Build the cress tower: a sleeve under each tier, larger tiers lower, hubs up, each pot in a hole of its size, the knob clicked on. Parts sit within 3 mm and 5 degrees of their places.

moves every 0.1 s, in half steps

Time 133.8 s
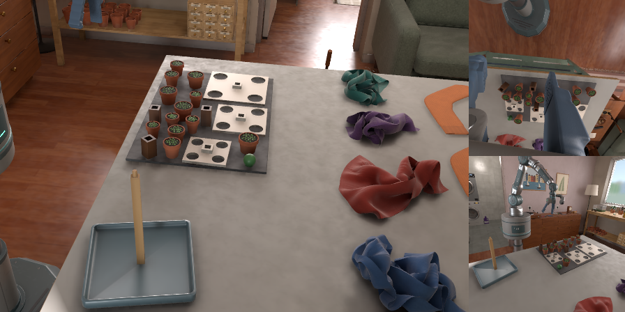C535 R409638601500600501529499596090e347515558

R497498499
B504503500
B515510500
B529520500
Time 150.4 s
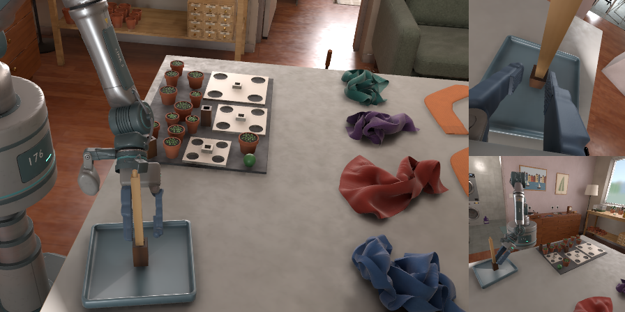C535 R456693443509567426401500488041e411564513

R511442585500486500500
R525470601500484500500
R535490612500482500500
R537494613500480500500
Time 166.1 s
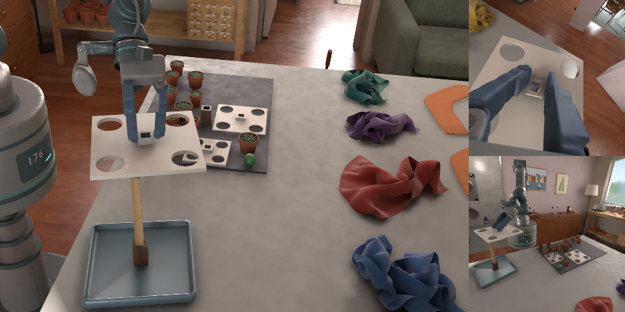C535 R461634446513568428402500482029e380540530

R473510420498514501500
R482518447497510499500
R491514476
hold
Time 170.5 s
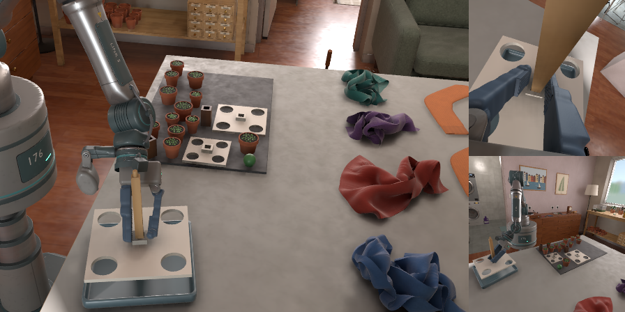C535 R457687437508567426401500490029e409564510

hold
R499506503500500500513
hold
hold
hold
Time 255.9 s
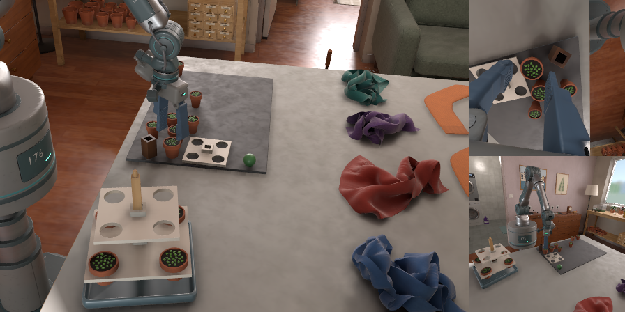C535 R461690546494600504420493560058e405552545

R503540496
R499538498
R497528499
R497518499
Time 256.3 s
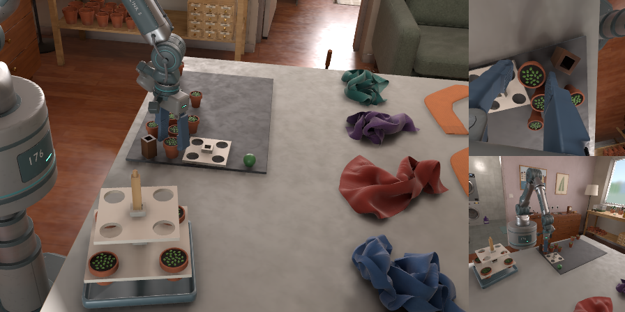C535 R462698545494600504420493560058e410556545

R499508498
R501502497
hold
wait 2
R497498499500500500477
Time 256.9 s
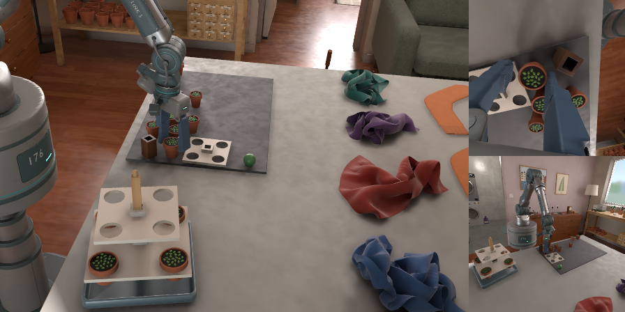C535 R462699545494600504420493560058e411557544

hold
hold
hold
hold
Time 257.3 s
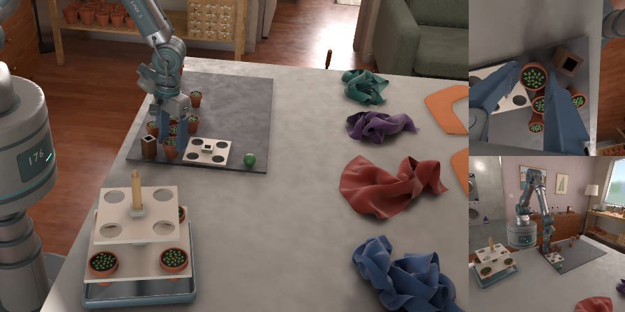C535 R462699545494600504420493560046e411557544

hold
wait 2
R506480499
R518460496
R537438480500504500500
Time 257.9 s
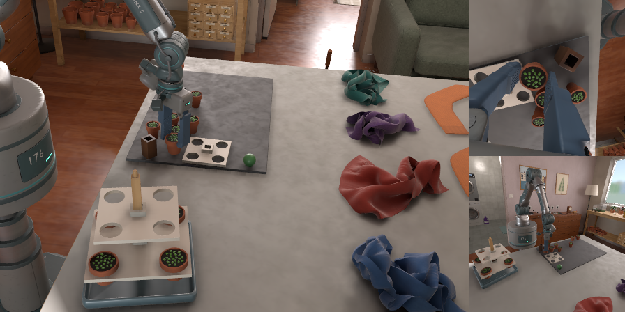C535 R464695545494600504420493560046e410556544

R548430460500508500500
R544428433500510500500
R531432415500508500500
R514438403499508498500
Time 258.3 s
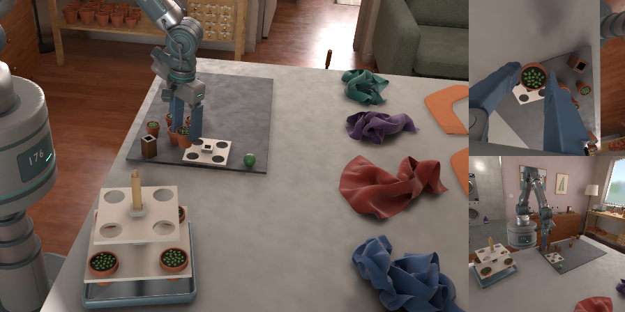C535 R473680531494600505424492565046e407553539

R504442399499510498500
R496450396500510500500
R490454394498510501500
R488456393498510501500
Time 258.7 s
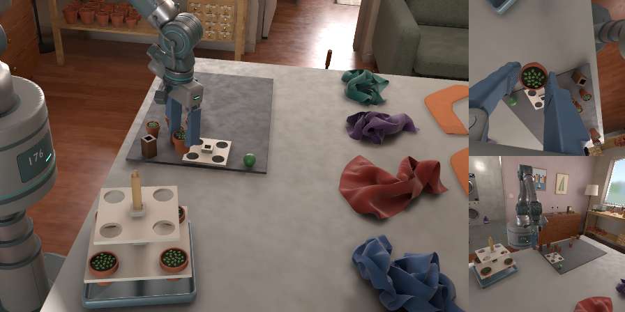C535 R473671510495600506429493570046e402552530

R485456392498512501500
R485460392498512501500
R485464392498510501500
R485466392498510501500
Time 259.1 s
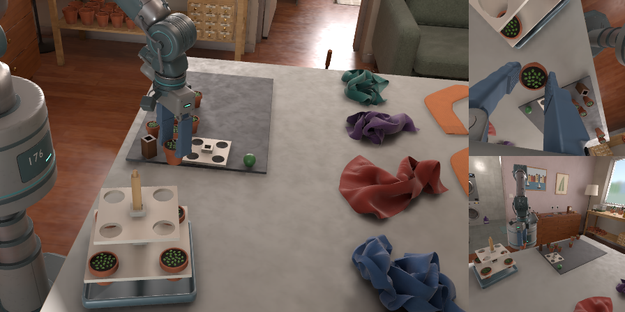C535 R470663488495600506434492575046e399552522

R485468392497510499500
R485472392497508499500
R487480398498508501500
R493490415
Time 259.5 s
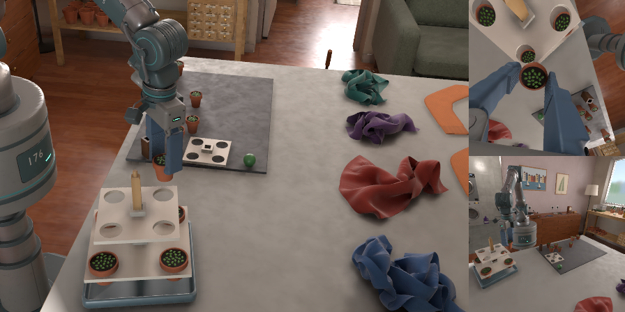C535 R468658466496600506439492579046e398555512

R497500437498504501500
R498502468
hold
R496496502499500498500
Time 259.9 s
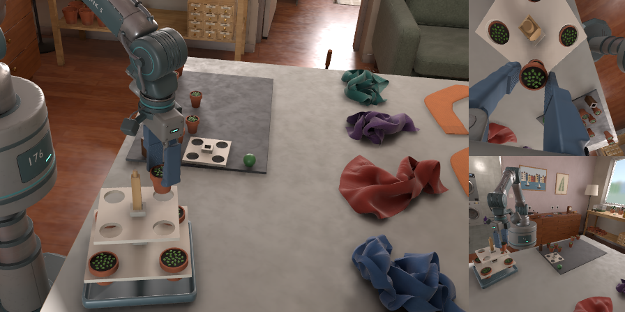C535 R468659460495600506440493580046e399558508

R497496504
hold
hold
hold
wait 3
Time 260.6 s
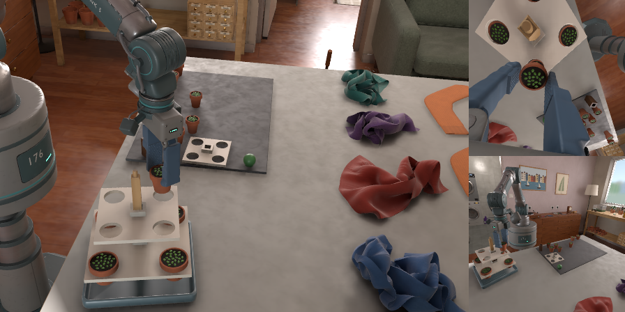C535 R468659460496600506440493580046e399558508

R499516503
R500536504
R500550504
R501546502
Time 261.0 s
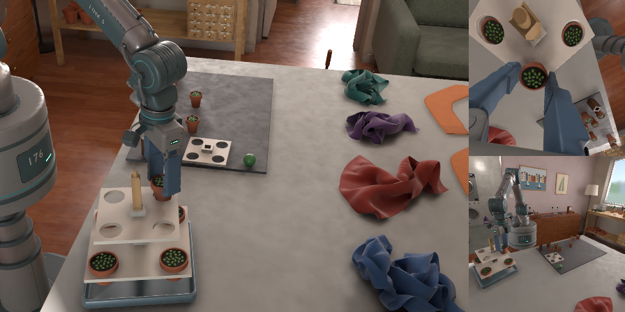C535 R468665460496600506440493580046e401560506

R499534503
R497520504
R497508504
hold
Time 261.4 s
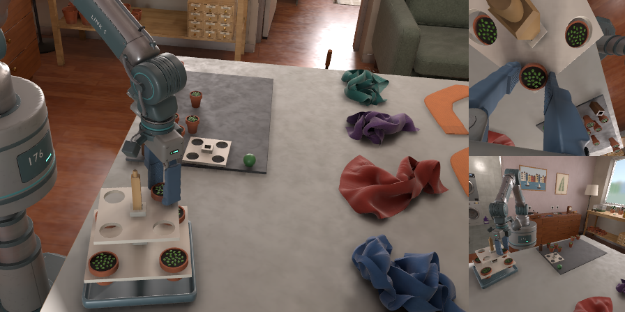C535 R468671460496600506440493580046e402561505

hold
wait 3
R500496504
R499496507
hold
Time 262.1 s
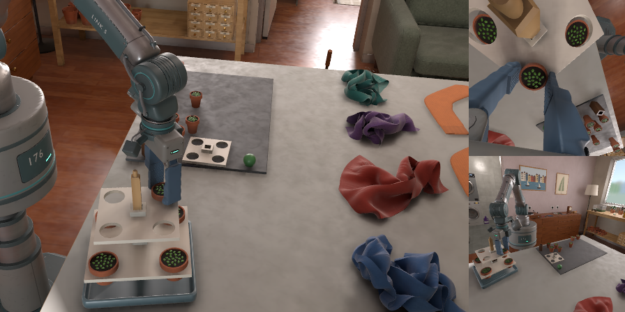C535 R468671461496600506440493580046e402561505

hold
hold
R499496503500500500512
hold
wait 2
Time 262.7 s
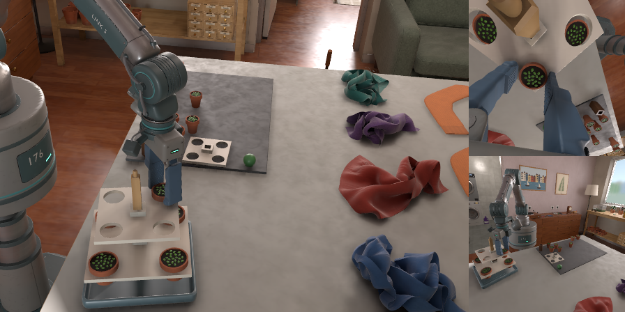C535 R468671461496600506440493580058e402561506

R498498501
hold
R497486504
R497466508
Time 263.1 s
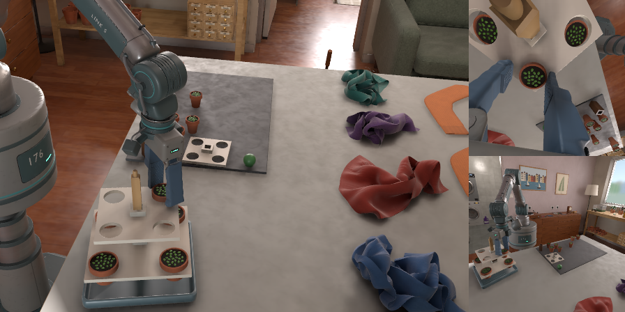C535 R468670461496600506440493580058e402561506

R497456532500504500500
R497466570500506500500
R497484603498510501500
R500498617498510501500
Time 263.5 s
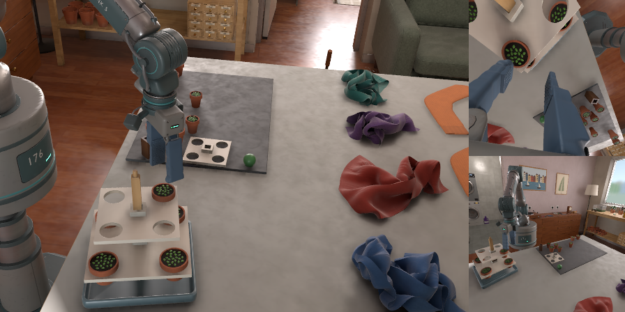C535 R468664472496600506443493582058e399555513

R500504617500512500500
R499508615502512499500
R499510615502514499500
R499512615502514499500
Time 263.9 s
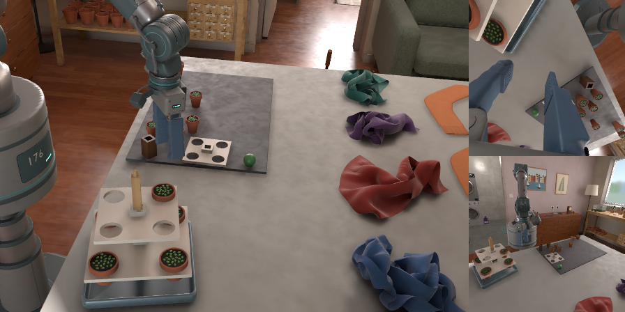C535 R468667498497600506452494587058e397550524

R501514615500514500500
R498516614500512500500
R498516614502512499500
R498516614502514499500
